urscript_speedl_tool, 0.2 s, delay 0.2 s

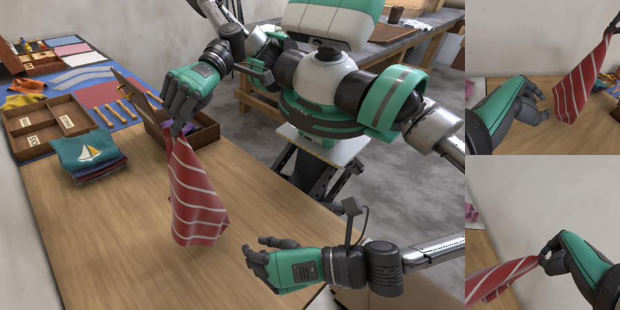R -104 269 406, -51 79 -35, -19 -50 -85, 0, tips 13 45 122, 17 53 124, 6 45 63, -10 42 56, -22 42 51. L 47 467 292, -49 54 69, 85 13 51, 12, tips 15 -27 124, 15 -66 126, 6 -44 74, -10 -40 66, -21 -39 59. Base. Camera 641, 0 63 78, 100 0 0

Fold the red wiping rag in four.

speedl(in_tool([0.002, -0.004, -0.003, -0.01, -0.05, -0.55]), a=5) # right
rq_move(255) # right
set_thumb([0.000, 0.000, 0.000]) # right
set_index([0.000, 0.000, 0.000]) # right
set_middle([0.000, 0.000, 0.000]) # right
set_ring([0.000, 0.000, 0.000]) # right
set_little([0.000, 0.000, 0.000]) # right
speedl(in_tool([0.000, 0.000, 0.000, 0.00, 0.00, 0.00]), a=5) # left
rq_move(222) # left
set_thumb([0.000, 0.000, 0.000]) # left
set_index([0.000, 0.000, 0.000]) # left
set_middle([0.000, 0.000, 0.000]) # left
set_ring([0.000, 0.000, 0.000]) # left
set_little([0.000, 0.000, 0.000]) # left
set_base([0.000, 0.000, 0.00])
